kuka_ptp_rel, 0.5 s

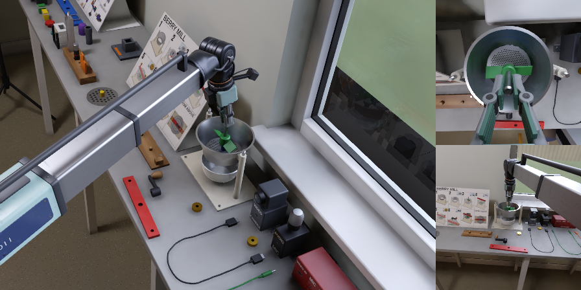R joints 64 96 192 192 -6 -84 25, 422 -807 226, 1 -24 -97, -100 -2 0, 11. Torso joints 662. Camera -517 -208 1089, 64 -40 -65, -45 -89 9

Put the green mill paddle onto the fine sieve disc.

PTP_REL {A1 0.00, A2 -0.84, A3 -0.6, A4 -0.6, A5 -0.01, A6 0.84, A7 0.09}
GRIP(0.0)
